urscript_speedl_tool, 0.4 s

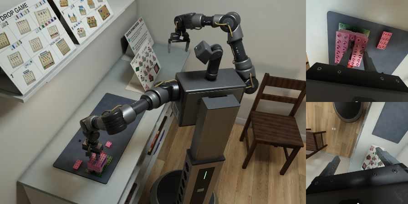R 226 967 1648, 0 100 0, -97 0 -22, 110. L -264 1375 1058, 0 100 0, -94 0 33, 37. Base. Camera 2266, 4 66 75, 100 -6 0

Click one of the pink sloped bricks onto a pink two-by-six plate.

speedl(in_tool([0.000, 0.000, 0.000, 0.00, 0.00, 0.00]), a=5) # right
rq_move(0) # right
speedl(in_tool([-0.007, 0.005, -0.043, 0.00, -0.01, 0.01]), a=5) # left
rq_move(169) # left
set_base([0.000, 0.000, 0.000])
